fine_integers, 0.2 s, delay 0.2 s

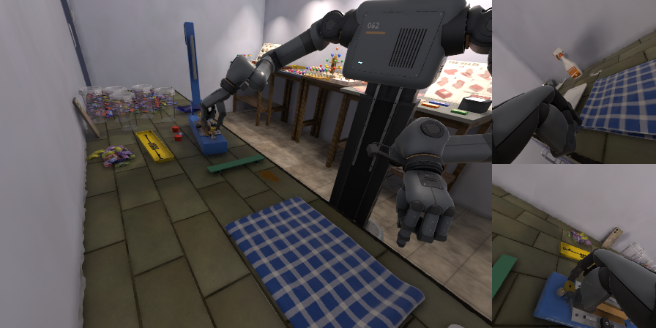R 550 -387 101, 2 3 -100, 81 -59 0, 6, tips 16 31 123, 25 62 125, 6 45 64, -14 43 56. L 600 253 72, 30 15 -94, -85 -40 -34, 0, tips 24 -44 81, 24 -47 124, 6 -44 75, -13 -41 67. Base. Camera 1031 228 395, -64 -59 -50, -69 72 4
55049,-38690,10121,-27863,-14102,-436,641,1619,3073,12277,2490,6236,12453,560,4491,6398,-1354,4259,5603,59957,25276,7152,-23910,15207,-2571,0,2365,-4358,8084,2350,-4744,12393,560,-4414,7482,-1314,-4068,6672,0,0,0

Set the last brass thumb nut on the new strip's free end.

55026,-38660,9723,-27864,-14092,-492,0,1893,4172,11974,2403,5082,12080,560,4493,6389,-1342,4263,5595,59946,25292,7141,-23912,15207,-2575,0,2366,-4399,8087,2328,-4677,12392,560,-4389,7544,-1345,-4066,6663,-7,0,1
